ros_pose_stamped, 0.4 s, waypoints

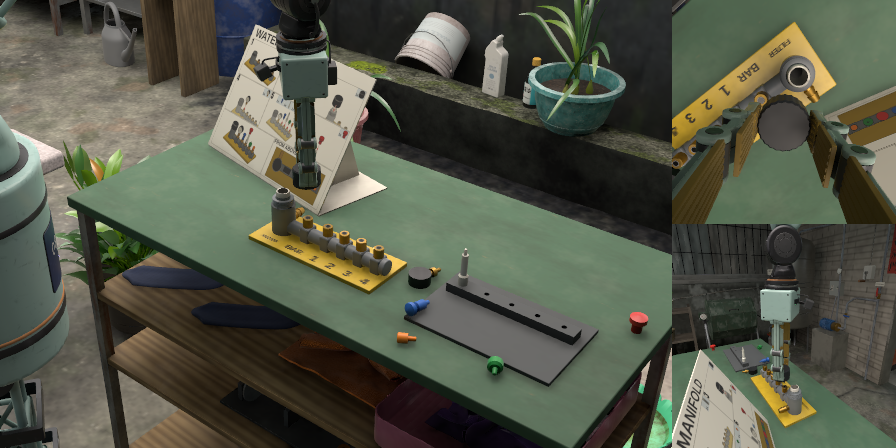R 615 119 155, 2 0 -100, 17 98 0, 52. Base. Camera 217 -1399 976, 25 82 -52, 96 -29 1
pose: {position: {x: 0.6151, y: 0.1192, z: 0.1555}, orientation: {x: 0.087, y: 0.996, z: -0.001, w: 0.011}}
gripper: {position: 0.0524}
base: {forward: 0.0000, left: 0.0000, turn_left: 0.000}

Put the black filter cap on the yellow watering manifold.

pose: {position: {x: 0.5731, y: 0.1380, z: 0.1431}, orientation: {x: 0.048, y: 0.999, z: 0.002, w: -0.001}}
gripper: {position: 0.0428}
base: {forward: 0.0001, left: 0.0000, turn_left: 0.000}
